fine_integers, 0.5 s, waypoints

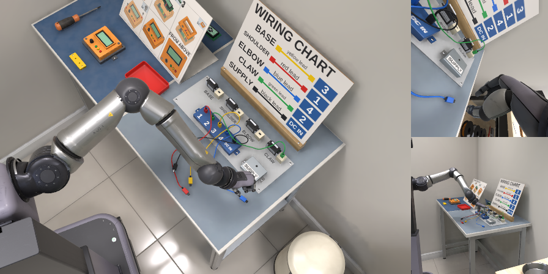R -109 -652 95, -30 -4 -95, 0 -100 4, 14, tips 13 21 105, 13 57 106, 5 36 62, -8 34 55. Base. Camera -394 -377 1286, 38 -18 -91, -38 -93 2
-10903,-65229,9468,30677,-91,-4728,1368,1273,2064,10460,1270,5743,10566,520,3641,6247,-840,3379,5508,0,0,0

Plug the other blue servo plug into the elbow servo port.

-10903,-65229,8268,27392,5980,-10206,1357,1250,2008,10456,1262,5715,10564,516,3647,6263,-841,3382,5423,-6,-34,-1
